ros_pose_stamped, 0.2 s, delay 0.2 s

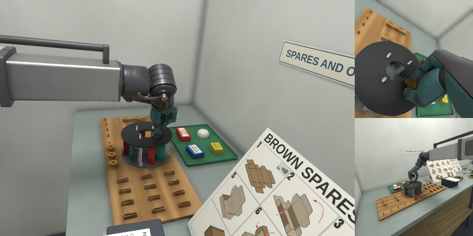R 751 -17 959, 1 -1 -100, 57 82 0, 6, tips 16 29 122, 15 65 123, 6 35 84, -9 31 76, -18 32 68. Base. Camera 439 -605 1335, 49 76 -43, 86 -50 9
pose: {position: {x: 0.7512, y: -0.0171, z: 0.9595}, orientation: {x: 0.298, y: 0.955, z: -0.003, w: 0.005}}
gripper: {position: 0.0058}
thumb: {thumb_x: 0.0159, thumb_y: 0.0295, thumb_z: 0.1219}
index: {index_x: 0.0154, index_y: 0.0652, index_z: 0.1226}
middle: {middle_x: 0.0064, middle_y: 0.0352, middle_z: 0.0843}
ring: {ring_x: -0.0087, ring_y: 0.0310, ring_z: 0.0765}
little: {little_x: -0.0180, little_y: 0.0317, little_z: 0.0683}
base: {forward: 0.0000, left: 0.0000, turn_left: 0.000}

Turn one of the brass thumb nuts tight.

pose: {position: {x: 0.7513, y: -0.0170, z: 0.9592}, orientation: {x: 0.651, y: 0.759, z: -0.003, w: -0.001}}
gripper: {position: 0.0000}
thumb: {thumb_x: 0.0162, thumb_y: 0.0432, thumb_z: 0.1175}
index: {index_x: 0.0171, index_y: 0.0508, index_z: 0.1198}
middle: {middle_x: 0.0065, middle_y: 0.0324, middle_z: 0.0780}
ring: {ring_x: -0.0087, ring_y: 0.0296, ring_z: 0.0714}
little: {little_x: -0.0161, little_y: 0.0302, little_z: 0.0618}
